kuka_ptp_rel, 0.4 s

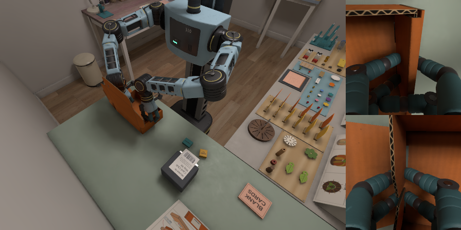R joints 84 21 -101 78 -90 89 146, 477 -110 17, -16 -17 -97, -4 99 -16, 0, tips 19 -6 130, 19 7 128, -19 7 126, -19 -7 127. L joints 90 25 -106 98 -105 85 164, 479 110 43, 16 24 -96, 0 97 25, 5, tips 17 11 131, 19 -10 128, -19 -10 132, -19 -19 90. Torso joints 656. Base. Camera 752 515 752, -43 -40 -81, -68 73 0

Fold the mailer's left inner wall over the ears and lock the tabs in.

R: PTP_REL {A1 0.83, A2 0.31, A3 -0.93, A4 0.92, A5 0.27, A6 -0.60, A7 0.43}
R: GRIP(5.5)
R: SET_thumb({thumb_x 0.0, thumb_y -15.9, thumb_z 4.5})
R: SET_index({index_x 0.0, index_y 18.9, index_z 7.2})
R: SET_middle({middle_x 0.0, middle_y 15.3, middle_z 4.3})
R: SET_ring({ring_x 0.0, ring_y -16.1, ring_z 5.1})
L: PTP_REL {A1 -0.31, A2 5.86, A3 1.08, A4 3.64, A5 0.90, A6 -7.51, A7 -1.16}
L: GRIP(0.3)
